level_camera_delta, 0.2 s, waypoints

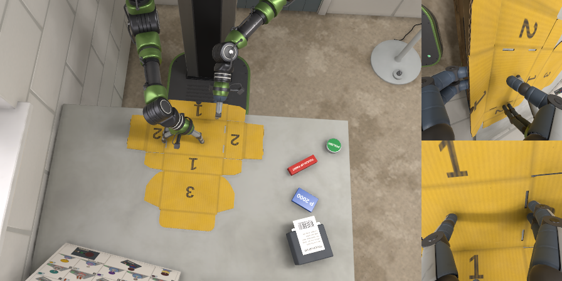R -116 1418 461, -2 100 -8, -100 -2 8, 126, tips 0 -72 145, 12 70 147, -12 71 147. L 14 1397 560, -11 90 -43, -3 -44 -90, 49, tips 0 32 130, 12 -33 131, -12 -35 132. Base. Camera 1435, -1 95 31, 100 1 0

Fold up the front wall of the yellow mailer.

R499511501501500500496t500500500i500501500m500497501 L496480464503500500497t500500500i500503499m500505498 B500500500
